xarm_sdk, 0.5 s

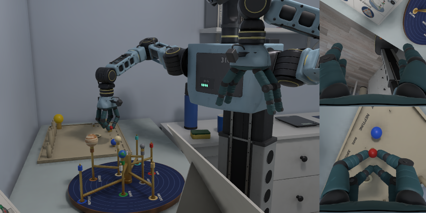R 264 -459 90, 0 0 -100, 100 9 0, 11, tips 18 -13 130, 19 14 131, -19 6 131, -19 -4 131. L 370 262 307, 0 0 -100, 0 -100 0, 112, tips 19 66 131, 19 -66 131, -19 -66 131, -19 66 131. Base. Camera 1007 615 448, -69 -70 -21, -71 70 0
right.set_servo_cartesian([264.1, -459.0, 90.1, 179.9, 0.3, 95.1])
right.set_gripper_position(85)
right.move_thumb(18.2, -13.2, 130.1)
right.move_index(18.6, 14.2, 130.7)
right.move_middle(-18.6, 6.4, 131.1)
right.move_ring(-18.6, -4.2, 131.5)
left.set_servo_cartesian([370.2, 262.0, 307.3, -179.9, 0.1, 0.0])
left.set_gripper_position(850)
left.move_thumb(18.6, 66.1, 131.0)
left.move_index(18.6, -66.1, 131.1)
left.move_middle(-18.6, -66.1, 131.1)
left.move_ring(-18.6, 66.1, 131.0)
base.move(0.0, 0.0, 0.0)

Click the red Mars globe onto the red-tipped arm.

right.set_servo_cartesian([360.3, -334.4, 123.3, 180.2, -0.4, 125.3])
right.set_gripper_position(0)
right.move_thumb(18.2, -3.4, 126.4)
right.move_index(18.6, -1.5, 124.4)
right.move_middle(-18.6, -10.4, 122.2)
right.move_ring(-18.6, 13.5, 121.4)
left.set_servo_cartesian([371.8, 261.7, 306.8, -179.9, 0.1, 0.0])
base.move(-0.1, 0.1, 0.0)
